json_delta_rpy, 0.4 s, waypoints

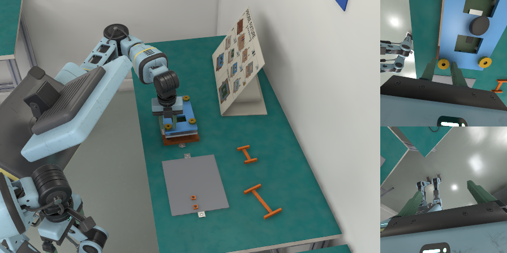R 328 -281 347, 0 0 -100, 0 -100 0, 110. L 332 416 89, 0 0 -100, 93 38 0, 36. Base. Camera 785 -789 1337, -21 68 -70, 96 29 0

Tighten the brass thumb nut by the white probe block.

{"left": {"position": {"x": -0.1, "y": -0.1, "z": -0.2}, "rotation": {"roll": 0.0, "pitch": 0.0, "yaw": 0.1}, "grip": 0.00}, "base": {"forward": 0.0, "left": 0.1, "turn_left": 0.0}}
